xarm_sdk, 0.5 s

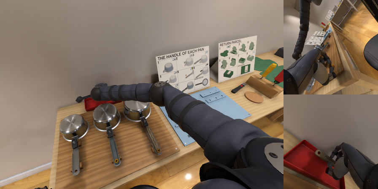R 729 -4 835, 27 -11 -96, 96 -1 27, 7, tips 18 31 107, 18 60 109, 7 45 63, -10 42 56, -22 42 51. L 273 252 822, 30 -30 -91, 1 95 -31, 5, tips 19 -32 107, 18 -59 108, 7 -45 63, -10 -42 56, -22 -42 50. Base. Head -23 46. Camera 124 -31 1402, 64 -27 -72, -39 -92 0
right.set_servo_cartesian([728.7, -3.6, 834.7, 164.2, 5.9, 87.5])
right.set_gripper_position(64)
right.move_thumb(17.8, 30.6, 107.5)
right.move_index(17.9, 60.4, 108.9)
right.move_middle(6.7, 45.2, 62.8)
right.move_ring(-10.0, 42.5, 55.8)
right.move_little(-22.0, 41.9, 50.7)
left.set_servo_cartesian([273.4, 251.6, 821.7, -161.1, 16.7, -175.2])
left.set_gripper_position(44)
left.move_thumb(18.6, -32.3, 107.1)
left.move_index(18.1, -59.5, 108.0)
left.move_middle(6.5, -45.0, 62.7)
left.move_ring(-9.7, -42.5, 55.7)
left.move_little(-22.1, -42.0, 50.5)
base.move(0.0, 0.0, 0.0)
head.move(-22.9, 45.8)

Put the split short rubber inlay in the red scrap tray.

right.set_servo_cartesian([730.8, -3.2, 814.2, 164.0, 5.5, 87.5])
right.set_gripper_position(0)
right.move_thumb(18.0, 41.6, 101.4)
right.move_index(20.3, 48.1, 102.1)
right.move_middle(6.7, 44.5, 62.4)
right.move_ring(-10.5, 42.0, 56.3)
right.move_little(-21.6, 41.9, 50.6)
left.set_servo_cartesian([273.5, 251.8, 821.8, -161.1, 16.7, -175.2])
left.set_gripper_position(0)
left.move_thumb(19.0, -44.5, 101.0)
left.move_index(20.8, -48.4, 101.8)
left.move_middle(6.5, -45.0, 62.6)
left.move_ring(-9.8, -42.6, 55.5)
left.move_little(-21.8, -42.0, 50.4)
head.move(-23.0, 45.7)
